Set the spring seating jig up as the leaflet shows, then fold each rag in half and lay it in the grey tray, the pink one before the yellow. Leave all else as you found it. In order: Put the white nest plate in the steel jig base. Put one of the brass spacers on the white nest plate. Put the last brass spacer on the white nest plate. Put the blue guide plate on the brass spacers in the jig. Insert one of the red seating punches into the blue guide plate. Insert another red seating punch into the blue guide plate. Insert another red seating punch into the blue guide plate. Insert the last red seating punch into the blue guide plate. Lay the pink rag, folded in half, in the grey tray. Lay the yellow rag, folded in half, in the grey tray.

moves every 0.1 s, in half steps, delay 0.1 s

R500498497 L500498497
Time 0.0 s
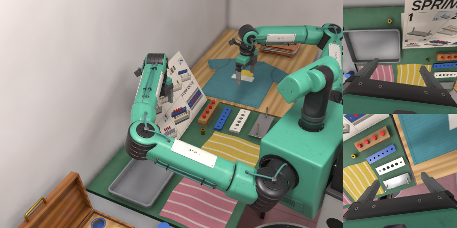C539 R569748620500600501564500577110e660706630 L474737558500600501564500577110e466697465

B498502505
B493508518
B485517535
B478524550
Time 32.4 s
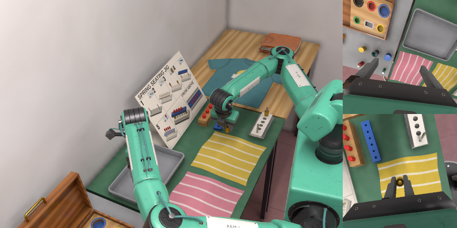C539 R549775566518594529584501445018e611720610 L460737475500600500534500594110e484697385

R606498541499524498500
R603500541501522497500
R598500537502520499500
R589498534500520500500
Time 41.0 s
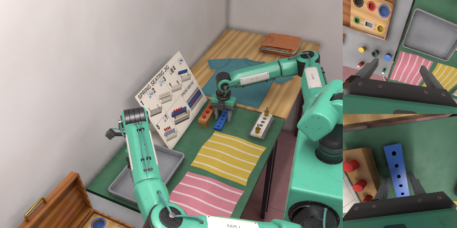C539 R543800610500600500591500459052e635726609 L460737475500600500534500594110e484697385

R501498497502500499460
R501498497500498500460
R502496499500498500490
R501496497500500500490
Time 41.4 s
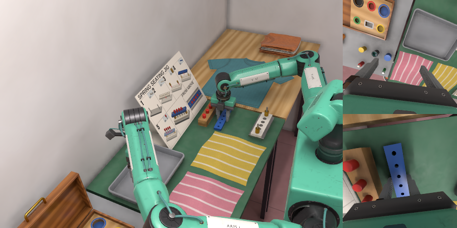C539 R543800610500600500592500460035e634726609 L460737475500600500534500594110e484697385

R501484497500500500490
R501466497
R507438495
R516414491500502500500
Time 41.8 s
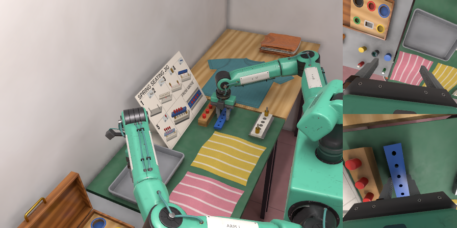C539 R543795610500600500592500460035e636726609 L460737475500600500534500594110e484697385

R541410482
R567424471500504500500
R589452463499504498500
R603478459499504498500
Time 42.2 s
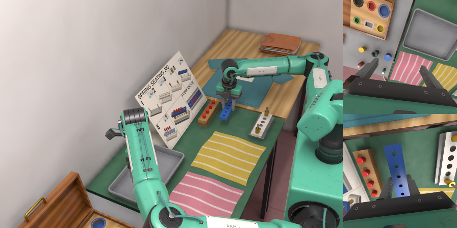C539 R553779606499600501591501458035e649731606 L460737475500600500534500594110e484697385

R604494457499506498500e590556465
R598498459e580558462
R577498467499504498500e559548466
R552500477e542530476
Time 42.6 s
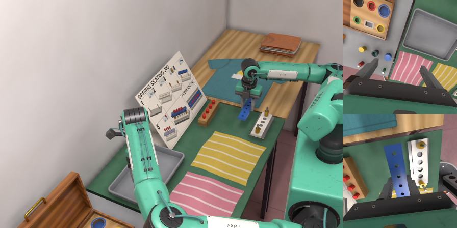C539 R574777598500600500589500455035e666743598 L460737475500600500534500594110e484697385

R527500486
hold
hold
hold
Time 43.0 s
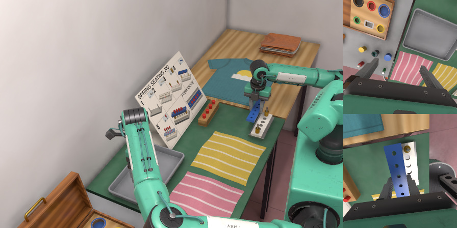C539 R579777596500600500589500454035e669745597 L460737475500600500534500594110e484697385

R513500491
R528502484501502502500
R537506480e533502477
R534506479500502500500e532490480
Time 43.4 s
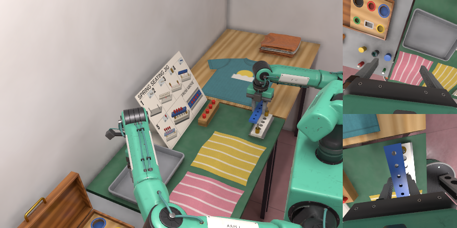C539 R582778594500600500588500453035e672746595 L460737475500600500534500594110e484697385

R521506485e521488488
R508506494e509490496
R503508498
R502506499
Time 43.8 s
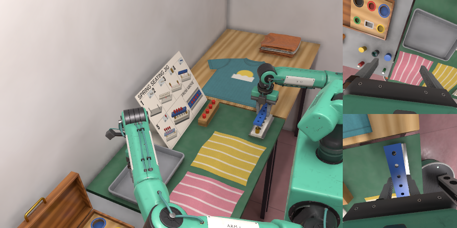C539 R586781592500600500588500453035e677744591 L460737475500600500534500594110e484697385

R501506497
R501508497
R501516497
R502524499
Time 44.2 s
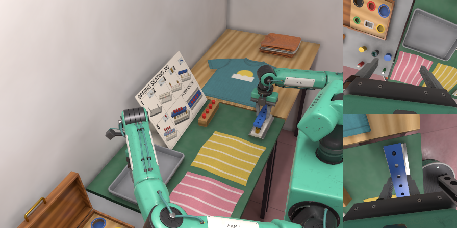C539 R586783592500600500588500453035e678744591 L460737475500600500534500594110e484697385

R502524499
R502516499
R502506499
hold
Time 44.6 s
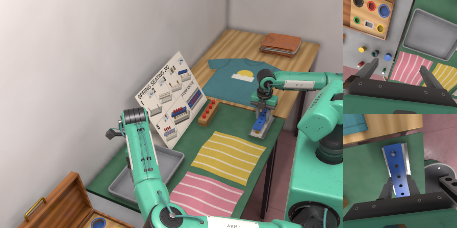C539 R586787592500600500588500453035e679744591 L460737475500600500534500594110e484697385

hold
R502502496500500500518
hold
hold
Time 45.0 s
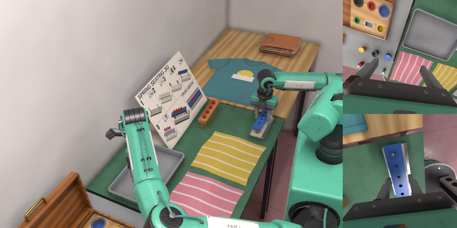C539 R586788592500600500588500453053e679744590 L460737475500600500534500594110e484697385

hold
R501494497
R501484497
R500468500
R498444501e485502510
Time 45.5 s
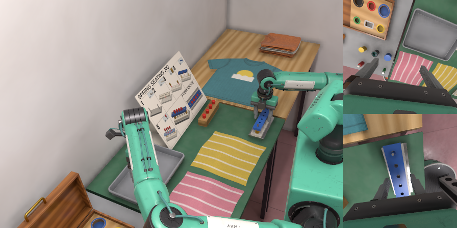C539 R586786592500600500588500453053e678743591 L460737475500600500534500594110e484697385

R492428506500500500486e478492518
R465440524
R440464544
R426492555
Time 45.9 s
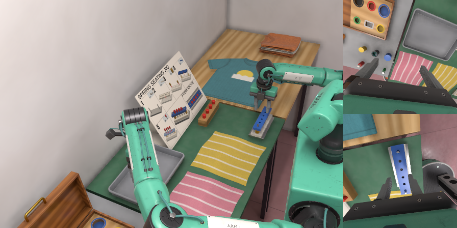C539 R581774596500600500588500453039e670739597 L460737474500600500534500594110e484697385

R423508560
R421516562
R421516562
R420516560
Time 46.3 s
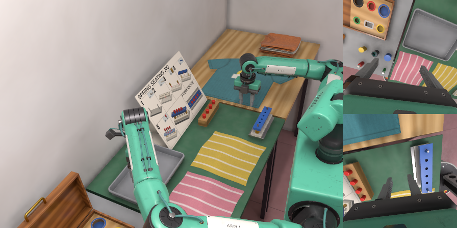C539 R564776609500600500588499453039e654732604 L460737475500600500534500594110e484697385

R420516560
R421516562
R424516559
R428514557e416476512
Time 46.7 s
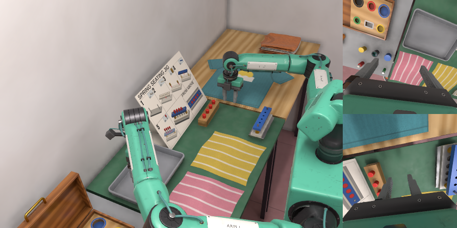C539 R547779622501600499588499453039e637728609 L460737475500600500534500594110e484697385

R433512551
R451506538
R470506523
R488502511
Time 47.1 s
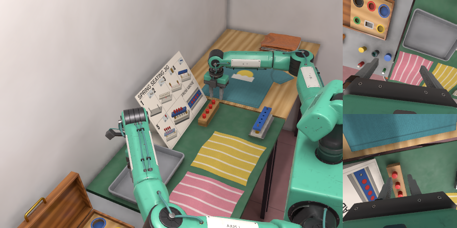C539 R534782632501600499588499453039e625725610 L460737475500600500534500594110e484697385

hold
hold
R499508498501500502496
R495520496
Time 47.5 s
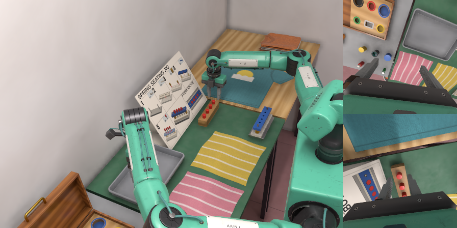C539 R533782633500600500588500453039e624725610 L460737475500600500534500594110e484697385

R498530497500500500496
R501534497
R501526497500500500496
R501514497
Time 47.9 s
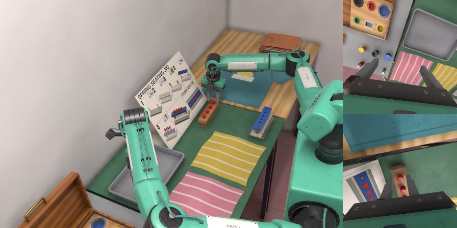C539 R533789633500600500588500453028e623726610 L460737475500600500534500594110e484697385

hold
hold
R503498498501500502496
hold
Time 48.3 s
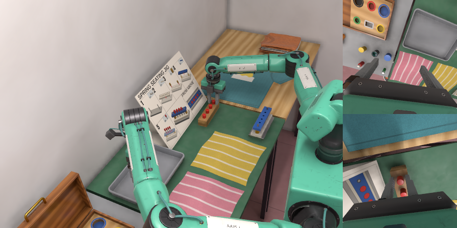C539 R532791633500600500588500453024e623726610 L460737475500600500534500594110e484697385

R502496499500500500496
R501496497
R501496497500500500496
hold
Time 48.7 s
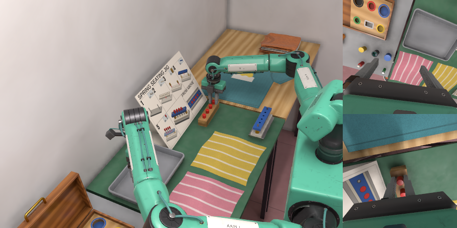C539 R533791633500600500588500453020e623726610 L460737475500600500534500594110e484697385

R501498497500500500496
hold
R501496497
R502486499
R502474499
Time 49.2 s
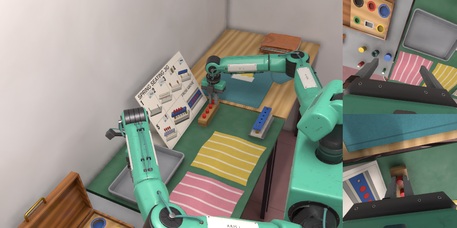C539 R532790633500600500588500453017e623726610 L460737475500600500534500594110e484697385

R501468497
R501464497
R501456497
R502446496
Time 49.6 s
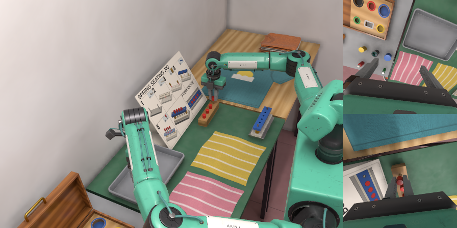C539 R532783633500600500588500453017e624725610 L460737475500600500534500594110e484697385

R515428490
R532420480
R561442465
R586474453
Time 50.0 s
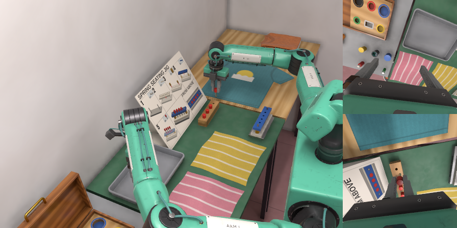C539 R539769629499600500588501453017e631725610 L460737475500600500534500594110e484697385

R599494446
R600498444
R600498444
R600498444
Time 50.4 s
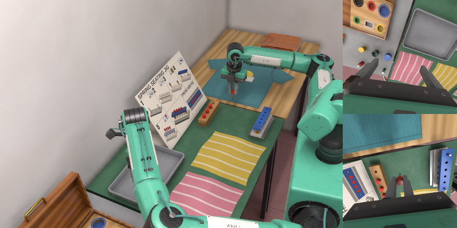C539 R560768618499600501588501453017e651731606 L460737475500600500534500594110e484697385

R600500444e584542464
R600500444e579548460
R594498445
R585498451e570522457
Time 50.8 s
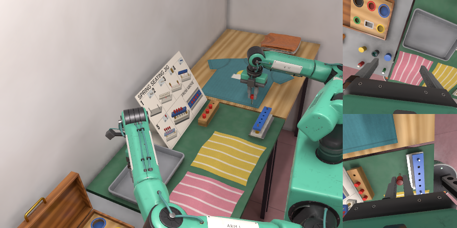C539 R581768607499600501588501453017e670741597 L460737475500600500534500594110e484697385

R566500462e557504463
R545498474e538492474
R523498487e520488486
Re505494497
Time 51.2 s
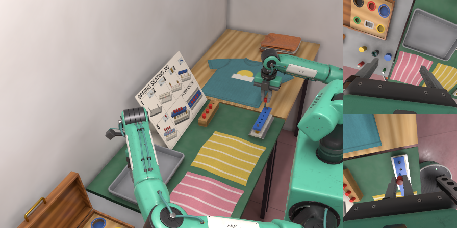C539 R591768601500600500588500453017e679741590 L460737475500600500534500594110e484697385

hold
hold
R502510499e502488499
R502524499e511482495
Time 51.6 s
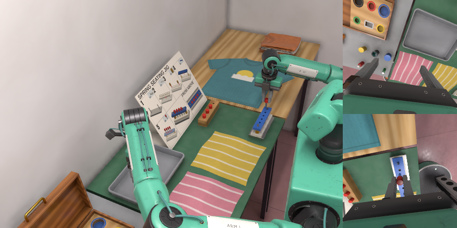C539 R591769601500600500588500453017e680740590 L460737475500600500534500594110e484697385

R502530499e507486495
R500526500
R500522500
R501522497
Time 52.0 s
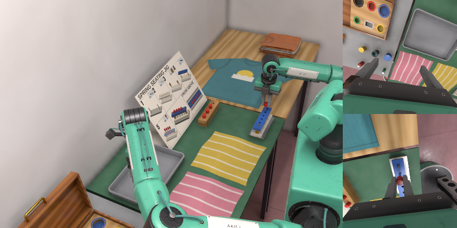C539 R591776602500600500588500453017e682738589 L460737475500600500534500594110e484697385

R502530496
R503538498
R502532499
R502518499
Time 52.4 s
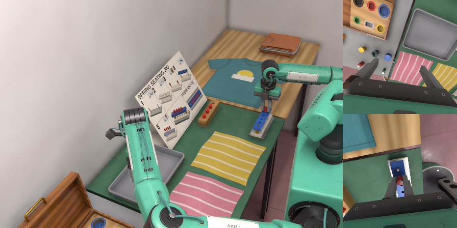C539 R591783602500600500588500453017e683737588 L460737475500600500534500594110e484697385

R501508497
hold
hold
R502498499500500500519
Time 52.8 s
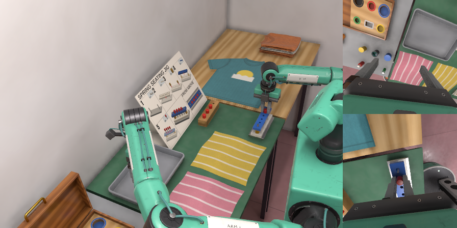C539 R591784602500600500588500453017e683737588 L460737475500600500534500594110e484697385

hold
hold
hold
R501490497
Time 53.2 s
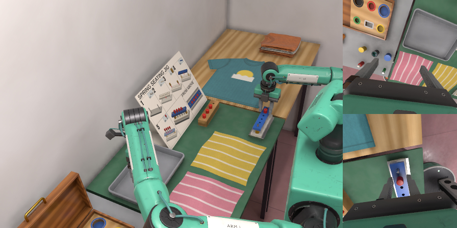C539 R591784602500600500588500453036e683737588 L460737475500600500534500594110e484697385

R501474497
R501450497e490508507
R501424497e482504512
R477426499500500500504e468488527
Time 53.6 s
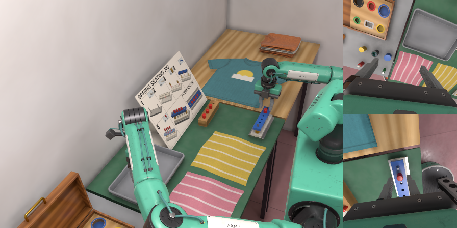C539 R591774602500600500588500453036e682738589 L460737475500600500534500594110e484697385

R438460501
R406494504
R391514504
R391518504
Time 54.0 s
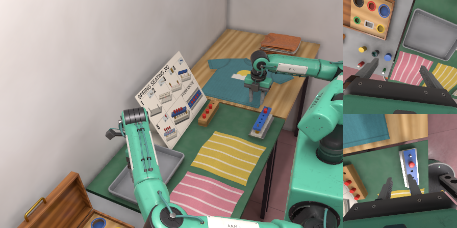C539 R573771603500600500588500453040e665733600 L460737475500600500534500594110e484697385

R394520505
R394520505
R393522503
R391522504
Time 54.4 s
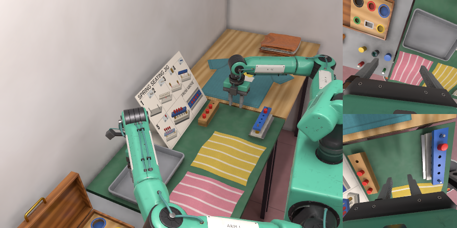C539 R550776604500600499588499453040e643730608 L460737475500600500534500594110e484697385

R391522504e390488517 Le499500503
R394520505
R401516505
R420516504
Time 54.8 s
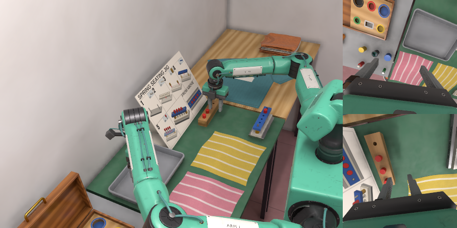C539 R528781605500600499588499453040e621728611 L460737475500600500534500594110e485697385

R443510502
R470504502
hold
hold
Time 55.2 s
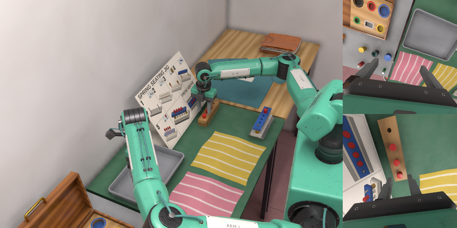C539 R519782606500600499588500453040e613729610 L460737475500600500534500594110e485697385

hold
R501498497
R501504497502500499496
R501514497
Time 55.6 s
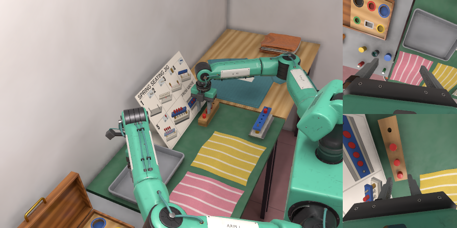C539 R519783606500600500588500453037e613729610 L460737475500600500534500594110e485697385

R501524497500500500496
R502530499
R503528498501500502496
R503520498
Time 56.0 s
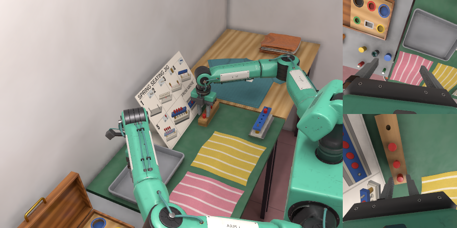C539 R519789605500600500588500453029e613730610 L460737475500600500534500594110e485697385

R501508497
hold
hold
R502498499500500500496
